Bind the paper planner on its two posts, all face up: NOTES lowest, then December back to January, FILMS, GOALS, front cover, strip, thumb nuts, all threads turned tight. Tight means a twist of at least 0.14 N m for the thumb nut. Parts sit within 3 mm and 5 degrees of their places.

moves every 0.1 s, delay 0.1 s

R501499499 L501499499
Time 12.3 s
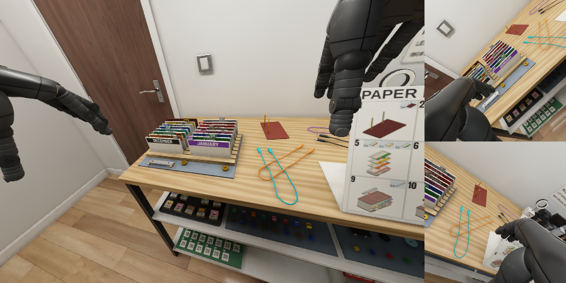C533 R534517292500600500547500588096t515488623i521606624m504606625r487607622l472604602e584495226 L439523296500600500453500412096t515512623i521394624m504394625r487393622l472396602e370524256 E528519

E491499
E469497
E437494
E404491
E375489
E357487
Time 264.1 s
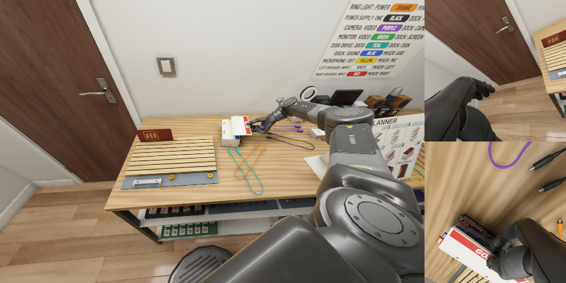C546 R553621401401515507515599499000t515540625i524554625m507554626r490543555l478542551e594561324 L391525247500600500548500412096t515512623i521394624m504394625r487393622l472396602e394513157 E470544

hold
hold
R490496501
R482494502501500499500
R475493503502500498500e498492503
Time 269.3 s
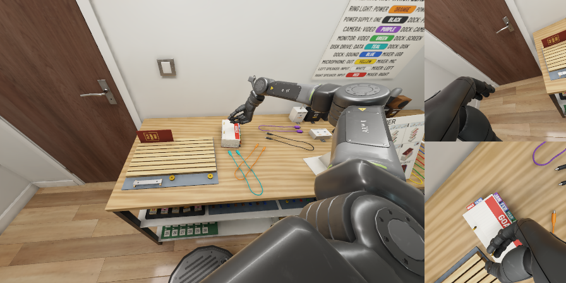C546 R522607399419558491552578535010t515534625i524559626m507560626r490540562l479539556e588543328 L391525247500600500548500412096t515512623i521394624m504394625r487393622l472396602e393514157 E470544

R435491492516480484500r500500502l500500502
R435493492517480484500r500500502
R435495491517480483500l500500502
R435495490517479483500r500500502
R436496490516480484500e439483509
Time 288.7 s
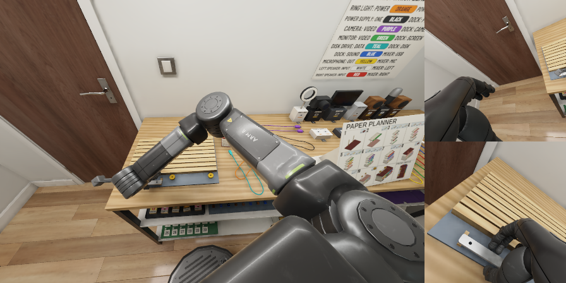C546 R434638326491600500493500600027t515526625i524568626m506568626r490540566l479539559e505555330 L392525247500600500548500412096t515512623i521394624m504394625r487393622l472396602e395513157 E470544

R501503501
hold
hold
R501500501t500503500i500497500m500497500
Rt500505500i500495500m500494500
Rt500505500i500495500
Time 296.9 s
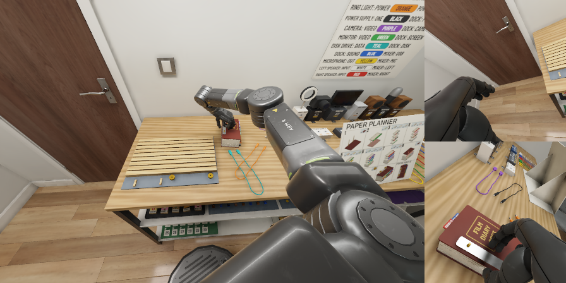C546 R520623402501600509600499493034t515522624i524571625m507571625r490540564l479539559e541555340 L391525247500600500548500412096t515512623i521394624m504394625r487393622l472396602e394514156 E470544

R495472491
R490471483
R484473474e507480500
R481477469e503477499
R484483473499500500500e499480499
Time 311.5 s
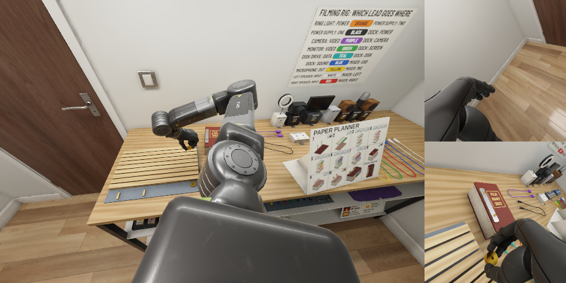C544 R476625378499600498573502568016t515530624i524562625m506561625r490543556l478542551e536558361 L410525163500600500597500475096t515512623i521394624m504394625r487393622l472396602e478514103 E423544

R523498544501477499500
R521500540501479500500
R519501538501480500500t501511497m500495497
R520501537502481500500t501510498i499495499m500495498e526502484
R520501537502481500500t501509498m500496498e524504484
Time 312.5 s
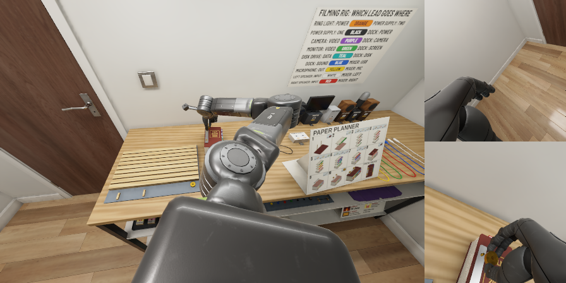C544 R497626414500600499516501599017t515530624i524562625m506561625r490543556l478542551e558560347 L410525163500600500597500475096t515512623i521394624m504394625r487393622l472396602e477514103 E423544

Rt501510498m500495498
hold
R499499500t501512497i499494498
R498500500
R495503501501500500500t501510497
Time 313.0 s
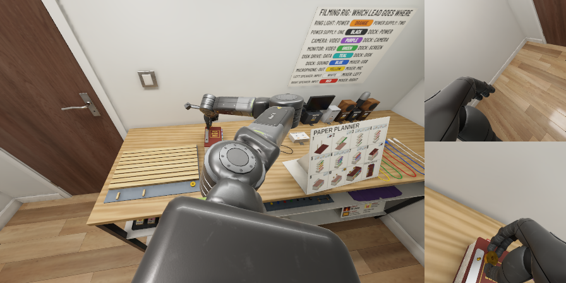C544 R498626415500600500514500599017t515530624i524562625m506561625r490543556l478542551e558560347 L410525163500600500597500475096t515512623i521394624m504394625r487393622l472396602e478514104 E423544

R492507501i499495498
R493510501t500509497
R496509500
R498506499t501512497i498494499m500494498
R498503499t501515496i498492498m500493497
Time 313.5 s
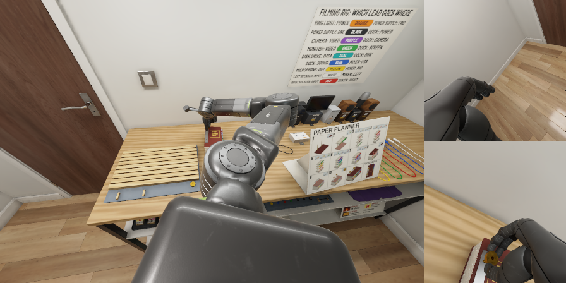C544 R496630416500600501514499599017t515530624i524562624m506561625r490543556l478542551e556559349 L410525163500600500597500475096t515512623i521394624m504394625r487393622l472396602e478514103 E423544

R498501498501502500500t501517495m500492497
R498501498501504500500t501515496m500493497
R498501499500505500500t501514496
R499501500500507500500t501513497i499493498m500494498
R499501500500508500500t501512497i499494498
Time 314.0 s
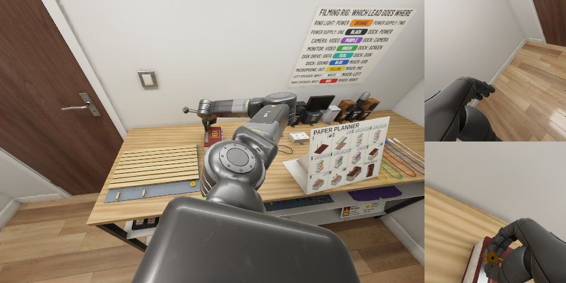C544 R495631416500600501520499598016t515530624i523562625m506560625r490543556l478542551e554559350 L410525163500600500597500475096t515512623i521394624m504394625r487393622l472396602e478514104 E423544

R499501499500509500500t501511497m500495498e495502503
R499501499500511500500t501509497i499496498m500496498
R499501500500511500500t500508498i499497499m500497498
R499501500500508499500t500507498
Rt501511497i499494498m500495498
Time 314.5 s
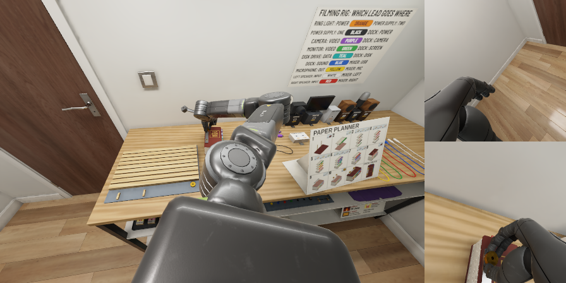C544 R495632416499600502536499593017t514529624i524562625m506561624r490543556l478542551e550560353 L410526163500600500597500475096t515512623i521394624m504394625r487393622l472396602e478514103 E423544

Rt502516496i499492498m500493498
Rt503517495m500492497
Ri499492498
R500500499500505500500t503516495m500493497
R499500500500514500500t502514496i498493498m500494498e491502505
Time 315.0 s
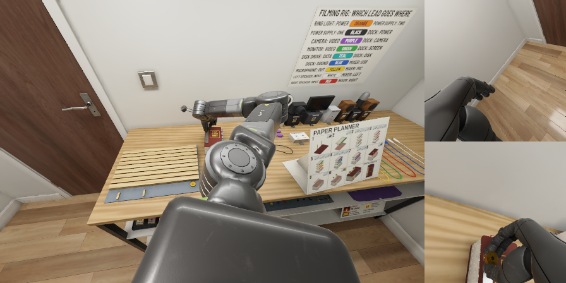C544 R495632416500600502538499592016t514530624i524561625m506560624r490543556l478542551e550560353 L410525163500600500597500475096t515512623i521394624m504394625r487393622l472396602e478514104 E423544

R499500500499528500500t502512497i498494498m500495498
R499500500499544500500t501511497
R499499501500554499500t502511497i499494498
R499499501500557499500t502510497i499495498m500496498
R499499501500558499500
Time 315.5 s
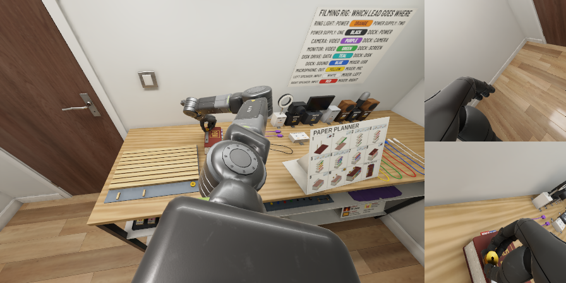C544 R495632416500600501587499549017t514529624i524561625m506560624r490543556l478542551e531557362 L410525163500600500597500475096t515512623i521394624m504394625r487393622l472396602e478514104 E423544

R499499501500558499500t503512497
R499499501499558499500t503515496i499494498m500495498
R499499501500556500500t504518495i499493498m500493497
R498499501500551500500t504518495
R499499502500542500500m500492497
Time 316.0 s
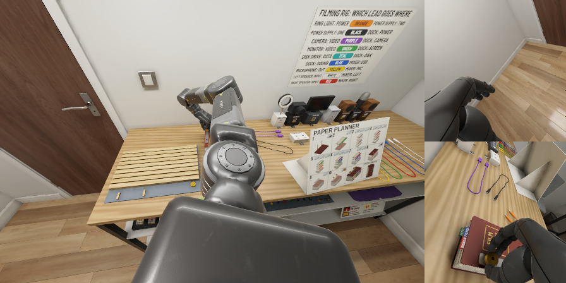C544 R496632415501600499589498454016t514530624i524561625m506561624r490543556l478542551e506556366 L410525163500600500597500475096t515512623i521394624m504394625r487393622l472396602e478514103 E423544

R499499502500528500500t504516496
R500499501501513500500t504514496m500492497
Rt504512497m500493498
Rt503510497i498494498
Rt503508498m500495498
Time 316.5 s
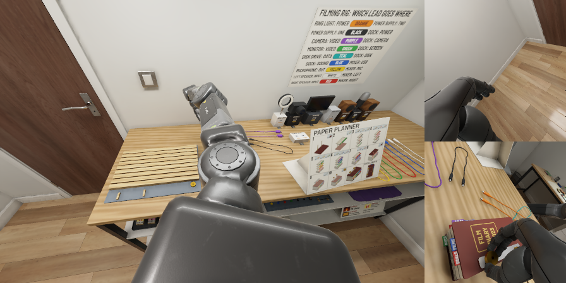C544 R495632416501600499568498427016t515530624i524562625m506561625r490543556l478542551e499560365 L410525163500600500597500475096t515512623i521394624m504394625r487393622l472396602e478514103 E423544

Rt502506498i499496499m500496498
Rt501503499i500498499m500499499
R499500501t500501500i501500500m500501500
Rt500499500i500501500m500501500
Rt500498500i500502500m500502500
Rt500497500i500502500m500502500
Rt500496500i500504500m500505500r500500501l500500501
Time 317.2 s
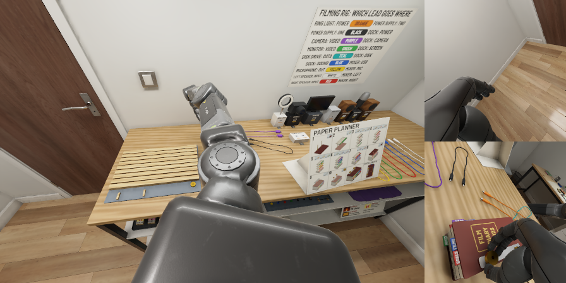C544 R495632416501600499568498427020t515529624i524564625m506563625r490543556l478542551e499560365 L410525163500600500597500475096t515512623i521394624m504394625r487393622l472396602e478514103 E423544

Ri500504500m500506500r500499504l500498504
Rr500497505l500499503
Rm500502500r500498506l501498505
Rr500499503l500500503
R499498499500500501500m500499500r500500502l500500503
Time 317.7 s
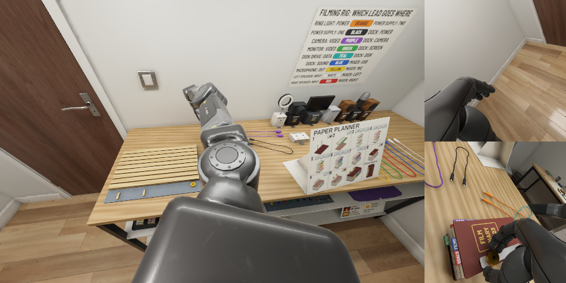C544 R495632416501600499568498427030t515525624i524569625m506570625r490540561l478540554e499560365 L410525163500600500597500475096t515512623i521394624m504394625r487393622l472396602e478514103 E423544

R499498498500499502500r500500502l500500502
R499498498501491501500
R499499499501481500500r500500502
R499499499500467500500r500500502l501500501
R499499499500456500500r500500502
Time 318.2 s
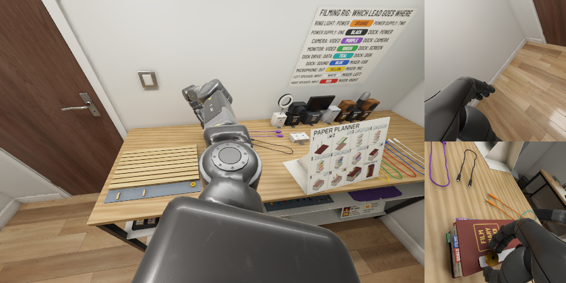C544 R495632416500600500580500440029t515525624i524569625m506569625r490540564l478540558e507556366 L410525163500600500597500475096t515512623i521394624m504394625r487393622l472396602e478514103 E423544

R498499499500449501500
R498499499500448500500l500499501
R498499498500447500500
R498499498501448500500
R499499499501449500500
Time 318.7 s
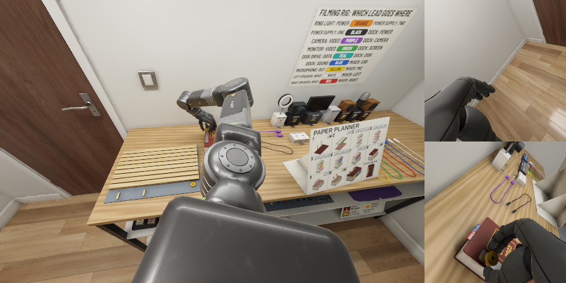C544 R495632415499600499597501525029t515525624i524569625m506569625r490540566l479539559e529555363 L410525163500600500597500475096t515512623i521394624m504394625r487393622l472396602e478514103 E423544

R499499499501448500500e547506483
R499499499500448500500
R499499499500448501500e545503478
R500499499500448501500
R500499499500449501500e537499477
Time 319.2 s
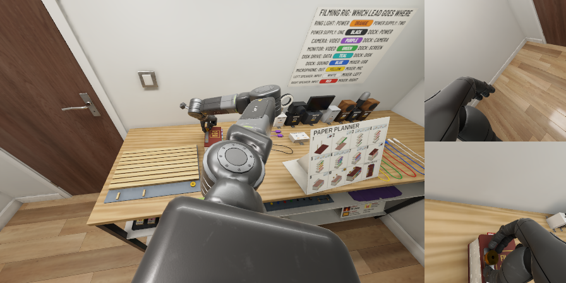C544 R495632415500600499539501592029t515525624i524569625m506569625r490540566l479539560e551556353 L410525163500600500597500475096t515512623i521394624m504394625r487393622l472396602e478514103 E423544

R499499499501460500500
R499500500501473501500
R499503500500486501500
R500506500
R499506499
